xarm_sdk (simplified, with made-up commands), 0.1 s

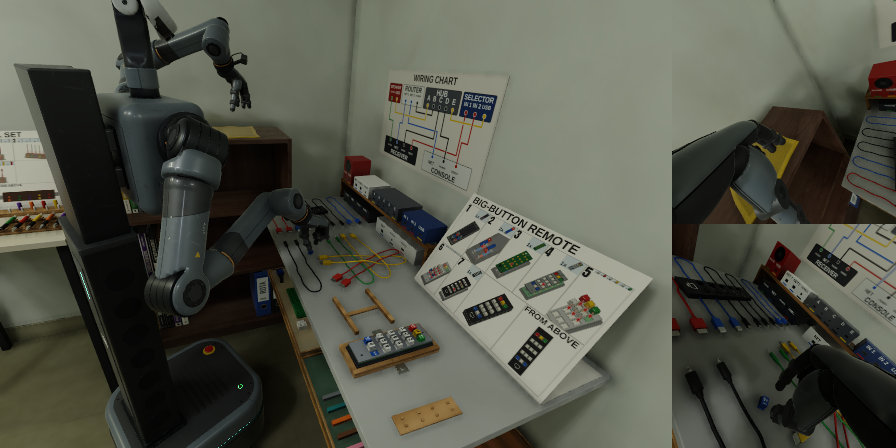R 389 -233 43, 9 2 -100, 100 -2 9, 9, tips 16 29 124, 25 64 125, 6 44 75, -13 40 67. L 428 216 410, 0 0 -100, -82 -57 0, 96, tips 17 13 122, 29 -106 123, 6 -107 125, -18 -107 121. Camera -232 -870 555, 67 59 -44, 68 -73 6
right.set_servo_cartesian([389.1, -233.5, 43.1, 175.0, -1.1, 89.1])
right.set_gripper_position(78)
right.move_thumb(16.4, 28.7, 123.5)
right.move_index(25.1, 64.2, 125.1)
right.move_middle(5.6, 43.8, 74.7)
right.move_ring(-13.1, 40.2, 66.7)
left.set_servo_cartesian([428.1, 216.4, 410.5, 179.9, 0.0, -55.5])
left.set_gripper_position(850)
left.move_thumb(16.9, 12.6, 122.0)
left.move_index(29.1, -106.0, 123.5)
left.move_middle(5.6, -106.9, 124.6)
left.move_ring(-18.0, -107.0, 121.0)

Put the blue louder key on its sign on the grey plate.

right.set_servo_cartesian([386.7, -227.5, 37.0, 175.2, -1.4, 89.2])
right.set_gripper_position(74)
right.move_thumb(16.5, 28.6, 123.5)
right.move_index(25.0, 64.2, 125.1)
right.move_middle(5.6, 43.9, 74.6)
right.move_ring(-13.1, 40.2, 66.8)
left.set_servo_cartesian([428.3, 215.7, 410.5, 179.9, 0.0, -55.5])
